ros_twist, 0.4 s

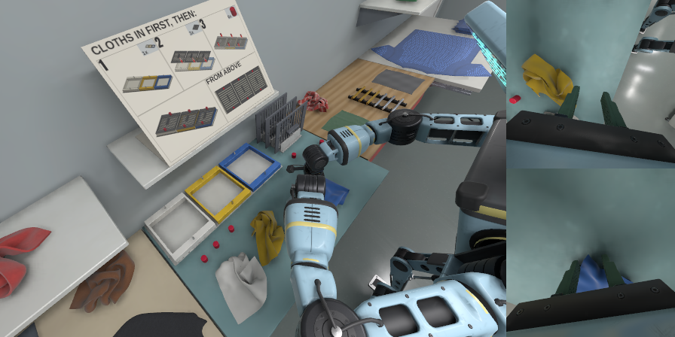R 538 98 17, 0 0 -100, 71 -70 0, 41. L 437 294 133, -1 0 -100, -100 0 1, 40. Base. Camera 280 601 821, 50 -41 -76, -71 -69 -9

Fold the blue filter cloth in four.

right_twist: {linear: {x: 0.000, y: 0.000, z: 0.000}, angular: {x: 0.00, y: 0.00, z: 0.00}}
right_gripper: {position: 0.032}
left_twist: {linear: {x: 0.000, y: 0.000, z: 0.000}, angular: {x: 0.00, y: 0.00, z: 0.00}}
left_gripper: {position: 0.040}
cmd_vel: {linear: {x: 0.000, y: 0.000}, angular: {z: 0.000}}
